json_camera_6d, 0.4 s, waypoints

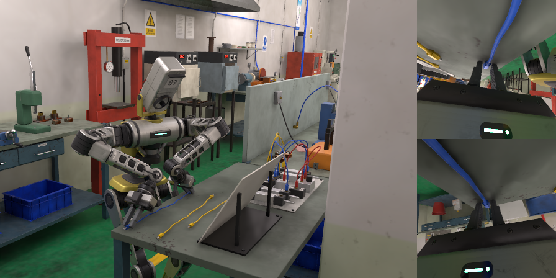R -295 315 1525, -37 81 -45, 87 14 -47, 20. L -88 238 1896, 32 56 76, -88 -14 46, 20. Base. Camera 672, 4 -97 -22
{"right": {"position": [-0.295, 0.315, 1.525], "rotation": [0.319, 0.568, 0.759, 0.871, 0.140, -0.471], "gripper": 0.020}, "left": {"position": [-0.088, 0.238, 1.896], "rotation": [-0.365, 0.815, -0.451, -0.876, -0.136, 0.463], "gripper": 0.020}, "base": [0.000, 0.000, 0.000]}

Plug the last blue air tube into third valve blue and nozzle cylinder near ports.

{"right": {"position": [-0.295, 0.315, 1.525], "rotation": [0.327, 0.569, 0.754, 0.865, 0.141, -0.482], "gripper": 0.000}, "left": {"position": [-0.088, 0.239, 1.896], "rotation": [-0.366, 0.814, -0.451, -0.876, -0.136, 0.464], "gripper": 0.000}, "base": [0.000, 0.000, 0.000]}
